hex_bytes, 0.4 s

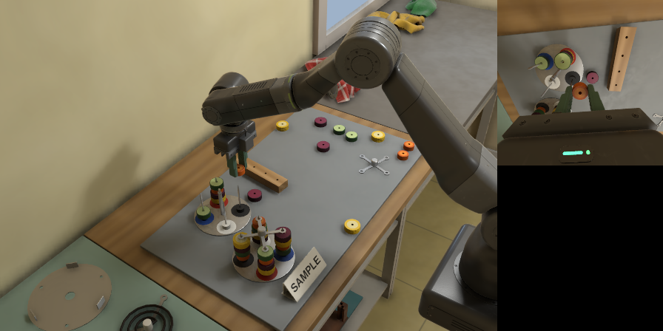R -81 848 1031, 0 100 0, 60 0 80, 29. Base. Camera 983, -4 63 77, 100 6 0

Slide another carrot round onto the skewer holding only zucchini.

9B343880F800800800CC9800800800
